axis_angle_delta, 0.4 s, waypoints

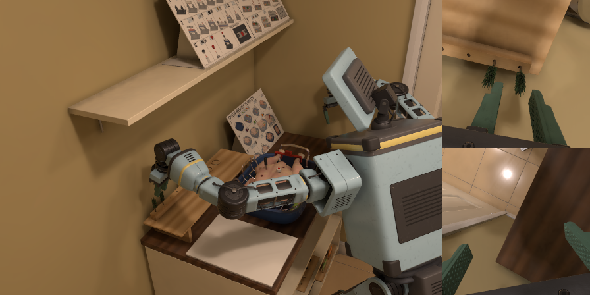R 593 -204 226, -27 -10 -96, 21 96 -16, 110. L 398 763 227, 26 19 -95, -64 77 -2, 32. Base. Camera -855 936 1097, 82 -29 -49, -36 -93 -7

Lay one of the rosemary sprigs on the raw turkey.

right position: 0.0 0.0 0.0; rotation: 0.81 -0.02 0.59 0.8
left position: 0.1 0.9 0.1; rotation: 0.88 -0.43 -0.21 0.3
base: 0.0 0.0 0.0
